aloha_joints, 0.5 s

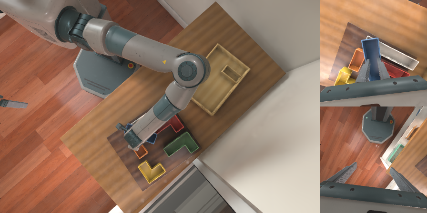R joints 96 18 -74 119 -76 103 -76, 442 -13 295, 0 0 -100, 0 100 0, 128. L joints 5 109 -31 122 -86 59 -62, 370 561 117, 0 0 -100, -100 -5 0, 27. Torso joints 686. Base. Camera 282 621 1128, -8 -2 -100, -40 92 1
[0.095, 1.902, -0.534, 2.126, -1.500, 1.030, -1.086, 0.21, 1.670, 0.308, -1.287, 2.076, -1.330, 1.797, -1.332, 1.00, 0.686, 0.000, 0.000, 0.000]

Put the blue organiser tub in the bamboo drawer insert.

[0.304, 2.181, -1.126, 2.148, -1.345, 0.674, -0.844, 0.23, 1.670, 0.308, -1.287, 2.075, -1.331, 1.797, -1.333, 1.00, 0.686, 0.000, 0.000, 0.000]
